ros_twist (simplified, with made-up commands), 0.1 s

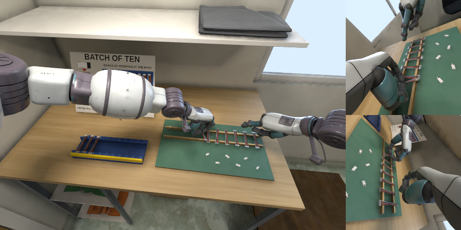R 634 -375 88, 41 -10 -91, 57 80 17, 0, tips 44 96 117, 40 136 149, 7 50 81. L 675 -128 35, 4 -7 -100, -43 90 -8, 0, tips 25 -47 132, 28 -70 134, 9 -55 82. Base. Head 0 46. Camera 203 0 631, 70 0 -72, 0 -100 0

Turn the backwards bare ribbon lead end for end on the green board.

right_twist: {linear: {x: 0.000, y: 0.000, z: 0.000}, angular: {x: 0.00, y: 0.00, z: 0.00}}
right_gripper: {position: 0.000}
right_thumb: {thumb_x: 0.000, thumb_y: 0.000, thumb_z: 0.000}
right_index: {index_x: 0.000, index_y: 0.000, index_z: 0.000}
right_middle: {middle_x: 0.000, middle_y: 0.000, middle_z: 0.000}
left_twist: {linear: {x: 0.007, y: 0.025, z: 0.025}, angular: {x: 0.04, y: 0.02, z: 1.16}}
left_gripper: {position: 0.000}
left_thumb: {thumb_x: 0.000, thumb_y: 0.000, thumb_z: 0.000}
left_index: {index_x: 0.000, index_y: 0.000, index_z: 0.000}
left_middle: {middle_x: 0.000, middle_y: 0.000, middle_z: 0.000}
cmd_vel: {linear: {x: 0.000, y: 0.000}, angular: {z: 0.00}}
head: {pan: 0.00, tilt: 0.00}
